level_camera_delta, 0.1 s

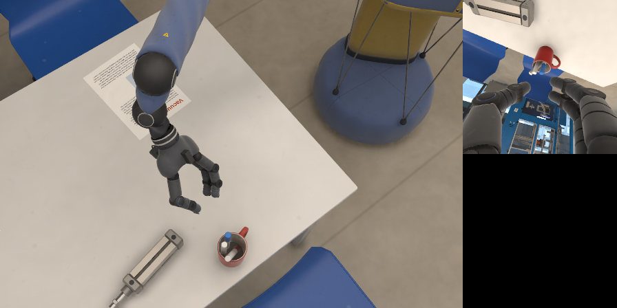R -32 1178 385, 43 75 -51, 59 19 78, 36, tips 0 -30 177, 15 28 178, -15 29 178. Camera 1421, 3 92 39, 100 -3 0

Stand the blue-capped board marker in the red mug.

done
